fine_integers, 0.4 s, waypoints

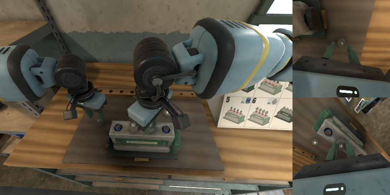R 374 3 148, 0 0 -100, -81 58 0, 27. L 442 212 75, -1 0 -100, 23 97 0, 41. Base. Head 3 48. Camera 195 4 472, 67 4 -74, 6 -100 0
37439,287,14821,-14367,27931,55,2672,44233,21169,7511,-3617,-31137,43,4067,0,0,0,555,8391

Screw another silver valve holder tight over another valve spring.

37337,281,14820,-5260,30955,50,0,44237,21169,7505,-3615,-31136,43,4067,4,1,0,548,8388
